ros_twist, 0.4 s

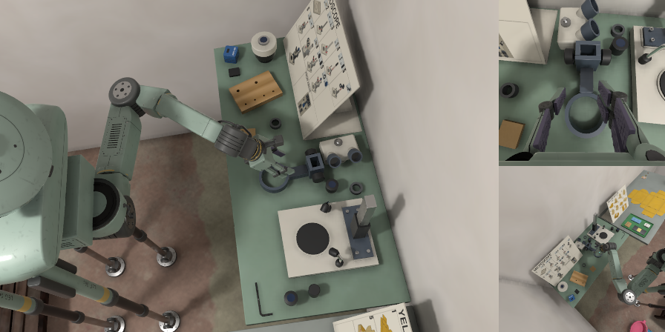R 696 151 85, 53 5 -85, 10 -99 0, 55. Base. Camera 647 -413 1295, -4 43 -90, 99 -12 -10

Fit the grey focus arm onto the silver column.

twist: {linear: {x: 0.048, y: -0.015, z: -0.038}, angular: {x: 0.02, y: -0.11, z: -0.03}}
gripper: {position: 0.055}
cmd_vel: {linear: {x: 0.000, y: 0.000}, angular: {z: 0.000}}
